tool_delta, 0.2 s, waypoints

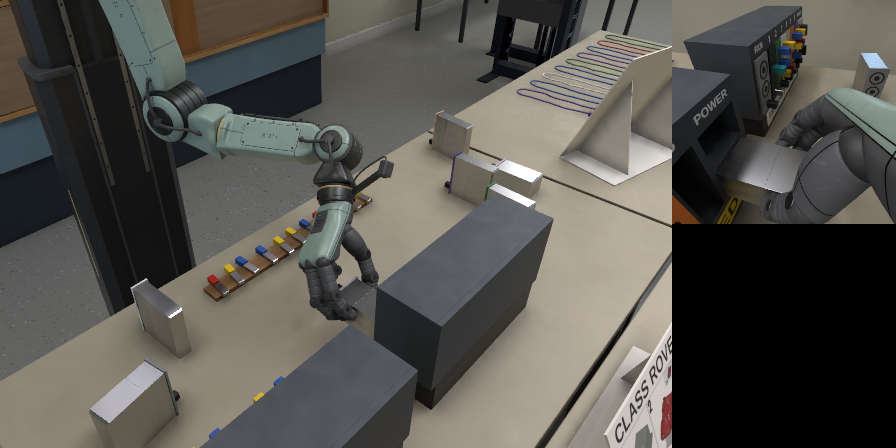R 36 648 649, 45 81 -38, -67 2 -74, 47, tips 19 22 149, 30 88 150, 8 88 149, -14 51 67. Base. Camera 754, 0 60 80, 100 0 0

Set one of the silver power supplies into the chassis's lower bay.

R508500504500500500485t505541488i498479495m500481494r500500500 B500500500
